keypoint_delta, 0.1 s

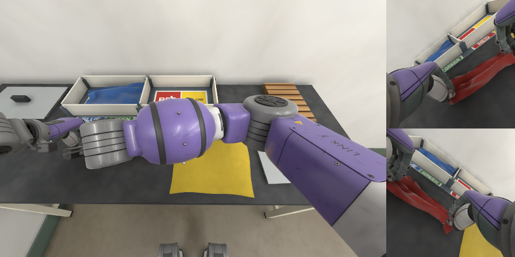R -153 407 216, 0 100 -4, -1 4 100, 0, tips 15 45 121, 22 57 125, 3 55 124, -12 52 122. L -330 406 228, 0 100 -5, -4 -5 -100, 0, tips 15 -42 123, 19 -56 125, 4 -52 124, -12 -50 122. Base. Head 0 54. Camera 470, 0 81 58, 100 0 0

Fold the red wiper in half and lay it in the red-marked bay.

R500497501t505527485i497480491m501491496r500500500 L500497501t504469483i501522490m501507496r500500500 B500500500
